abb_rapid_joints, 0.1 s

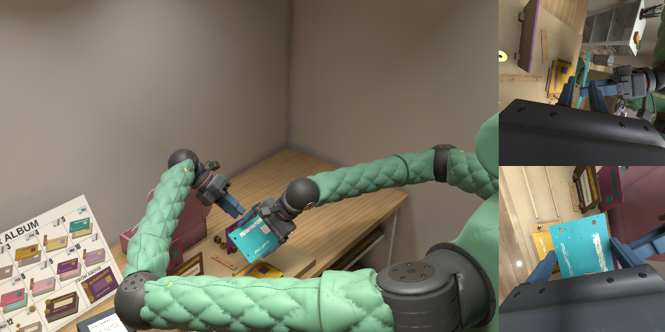R joints 72 20 -84 112 -132 67 -19, 695 209 989, 40 49 -77, 79 24 56, 99. L joints 70 45 -69 87 -57 98 -20, 775 216 1033, -52 -52 -67, -68 -22 70, 26. Torso joints 717. Camera -368 818 1942, 75 -42 -51, -50 -87 -2
T_ROB_R: MoveAbsJ [72.3,20.0,-83.7,112.3,-132.2,66.5,-18.7], vmax, fine, tool0;
T_ROB_R: g_MoveTo 99.0;
T_ROB_L: MoveAbsJ [70.4,45.2,-69.1,86.6,-56.7,98.5,-20.1], vmax, fine, tool0;
T_ROB_L: g_MoveTo 26.0;
Set_torso [716.5];

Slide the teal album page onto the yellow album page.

T_ROB_R: MoveAbsJ [72.3,19.0,-83.6,109.3,-123.4,68.2,-20.8], vmax, fine, tool0;
T_ROB_R: g_MoveTo 89.2;
T_ROB_L: MoveAbsJ [70.5,48.9,-69.2,88.0,-62.7,96.6,-25.4], vmax, fine, tool0;
